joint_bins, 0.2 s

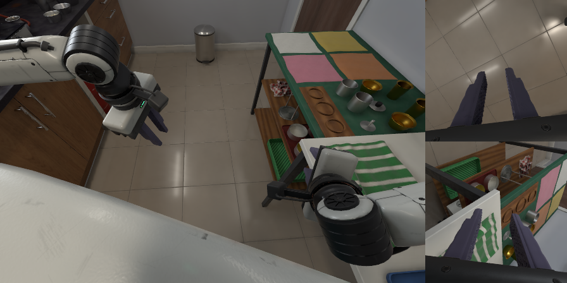R joints 100 27 -125 142 -149 97 33, 423 -147 938, 76 -11 -64, 65 6 76, 45. L joints 84 69 -85 135 78 -85 -24, 377 253 941, 21 -3 -98, -98 -1 -21, 31. Torso joints 376. Base. Head 18 55. Camera 139 23 1334, 55 18 -82, 31 -95 0

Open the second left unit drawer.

128 127 128 128 129 128 128 89 128 129 128 128 128 128 127 61 128 113 127 154 128 128
